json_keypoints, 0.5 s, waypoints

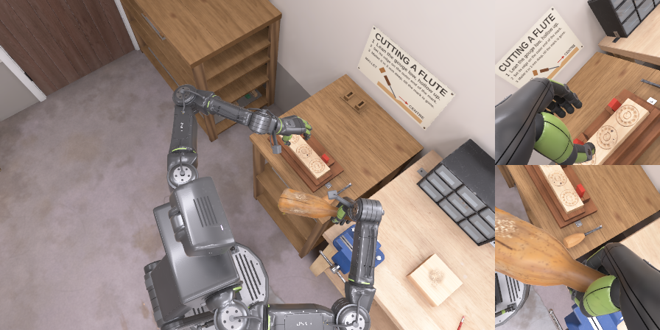R 469 -52 1095, -44 -15 -89, 62 66 -42, 0, tips 15 46 120, 21 51 124, 3 45 121, -12 46 118, -27 55 108. L 485 274 1095, 21 -2 -98, -98 8 -21, 54, tips 15 -12 124, 21 -81 126, 4 -81 125, -13 -81 122, -28 -84 109. Base. Camera 95 -264 2278, 14 39 -91, 93 -38 -2
{"right": {"points": [521.4, -33.8, 1201.1, 462.7, -58.4, 1098.8, 475.2, -45.2, 1090.4], "thumb": [14.7, 45.8, 120.1], "index": [20.8, 50.9, 124.3], "middle": [3.3, 44.8, 121.2], "ring": [-11.9, 46.3, 118.2], "little": [-27.4, 55.1, 108.2]}, "left": {"points": [460.6, 276.9, 1212.7, 449.4, 276.7, 1087.6, 521.4, 271.1, 1103.0], "thumb": [14.7, -12.3, 124.1], "index": [21.4, -81.2, 125.5], "middle": [4.0, -81.2, 125.3], "ring": [-12.5, -81.4, 121.8], "little": [-27.5, -83.9, 108.8]}, "base": [0.0, 0.0, 0.000]}

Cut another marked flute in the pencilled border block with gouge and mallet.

{"right": {"points": [520.6, -37.6, 1203.6, 460.8, -60.8, 1101.6, 473.3, -47.5, 1093.3], "thumb": [21.5, 76.0, 102.9], "index": [17.9, 15.9, 101.3], "middle": [5.4, 38.8, 117.2], "little": [-27.0, 55.1, 108.2]}, "left": {"points": [458.1, 274.2, 1214.6, 447.2, 274.2, 1089.5, 519.2, 268.4, 1105.0], "index": [21.3, -81.0, 125.5], "middle": [4.0, -81.9, 125.4], "ring": [-12.1, -81.2, 121.6], "little": [-27.4, -84.0, 108.8]}}
